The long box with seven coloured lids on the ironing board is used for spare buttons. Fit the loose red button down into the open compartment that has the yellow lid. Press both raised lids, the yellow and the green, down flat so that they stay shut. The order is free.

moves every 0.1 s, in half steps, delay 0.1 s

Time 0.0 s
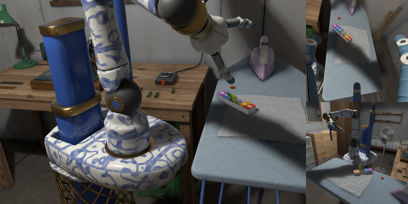C525 R541561442549555567577509437142t500418647i571541647m429541647e461515464

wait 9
R501500502
R503504512498500501500t500506500i495497500m505497500
R508510526494498502500t500512500i490494500m510494500
R512518550489496505500t500511500i490494500m510494500
R519526571486494507500t500509499i491495499m509495499
R523532588483492507500t500506500i491495500m509495500
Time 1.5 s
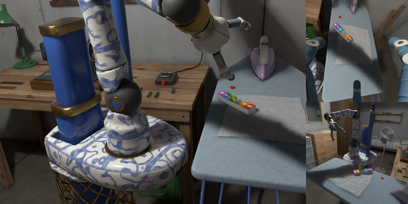C525 R543564450547560565578507438124t500430647i560535647m440535647e456515466

R527536593481492508500t500505500i490495500m510495500
R526536596480492509500t500506500i490494500m510494500
R527536597480492509500t500507500i490494500m510494500
R527536600480492509500t500508500i490494500m510494500
R528538599480492509500t500508500i490494499m510494499
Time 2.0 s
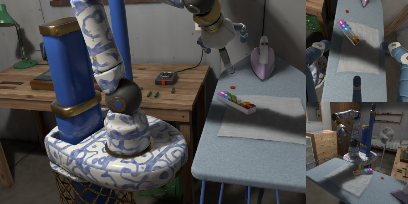C525 R550574475536574556582503443096t500440647i546527647m454527647e452516468

R528538599481492508500t500508500i490494495m510494495
R528538599481492508500t500508500i490494491m510494491
R527538600481490508500t500508500i489494487m511494487
R527536600481490508500t500510496i490494490m510494490
R528536599481492508500t500512492i490494495m510494495
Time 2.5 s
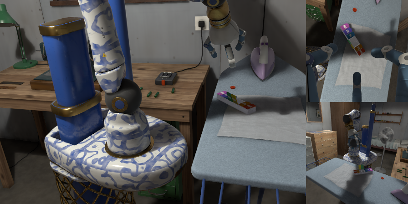C525 R557585500525586544586500450061t500452647i529517636m471517636e463514469

R528538599481492508500t500512489i497498498m503498498
R528538599481492508500t500512490i496498500m504498500
R528538602481492508500t500510494
R528538602481492508500t500508497
R528540599481492508500
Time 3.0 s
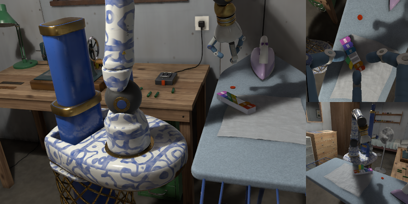C525 R564595526515595529590499457038t500471634i522513633m478513633e487516472

R527542597481492508500t500498501i493496496m507496496
R526548596481492508500t500493501i499500500m501499500
R526560589481492508500t500501499e592556575
R523572576481492508500t500505499
R515580555481492508500t500506499
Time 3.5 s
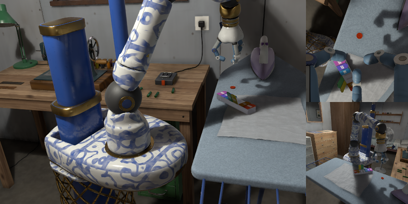C525 R570608550505599511593499464034t500471633i520512632m480511632e513529488

R510582529483494507500i501500500m499501500
R505564511489496505500
R502540503494496502500
R500518500
R500506500
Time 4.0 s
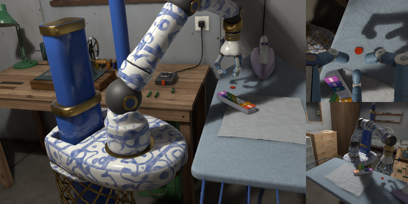C525 R572624555500600500595500469033t500475633i521512633m479512633e521538496

R499500498500500500500
hold
R500500500
R502508499
R505520497
R507538496
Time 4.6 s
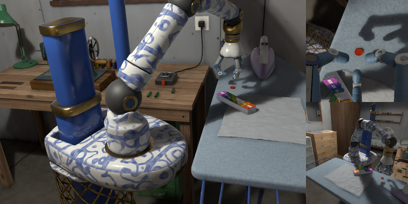C525 R572626555500600500595500469033t500475633i521512633m479512633e521538497

R508550497
R506544498
R502530499
R499518498
R500512500
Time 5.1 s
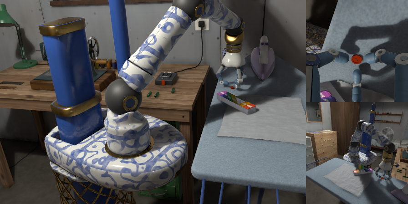C525 R573636555500600500595500469033t500475633i521512633m479512633e524541498

hold
R500502500
hold
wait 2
R500504500
R500508500
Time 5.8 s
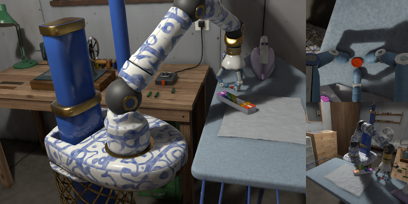C525 R573637555500600500595500469033t500475633i521512633m479512633e524542498

R500512500
R500500500
R500498500
hold
hold
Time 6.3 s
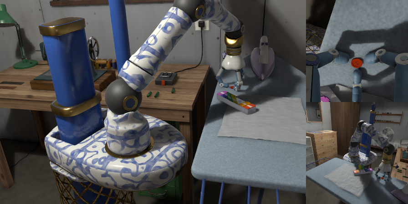C525 R573638555500600500595500469033t500476633i521512633m479512632e524542498

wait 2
Rt500505500i496497500m504497500
hold
Ri496497500m504497500
R500502500t500503500i495498500m504498500
Rt500503500i495498500m504498500
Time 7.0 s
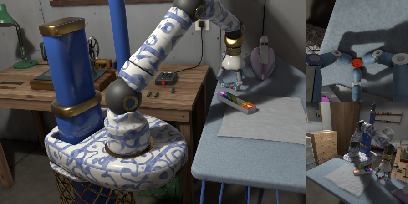C525 R573638555500600500595500469023t500481632i517509633m483509632e524542498

Rt500503500i495498500m504498500
Rt500504500i496497500m504498500
Rt500500499i499499499m501500499
Rt500501498i496498497m504498497
Rt500502497i495497496
R499500498t500502499i496498498
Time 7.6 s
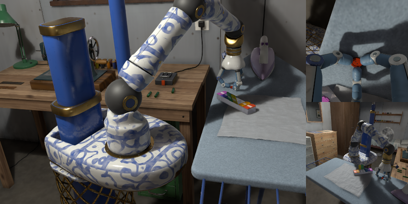C525 R573638555500600500595500469017t500483632i513508632m486508632e524542498

hold
R500500500i497498498
Rm504497498
hold
R500498500
R500492500
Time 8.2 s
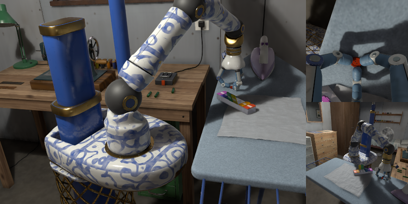C525 R573637555500600500595500469017t500482632i513507632m486508632e524542498

R500482500500502500500
R501474497498504501500
R500464490497508502500
R500448478497512502500
R498442458494518502500
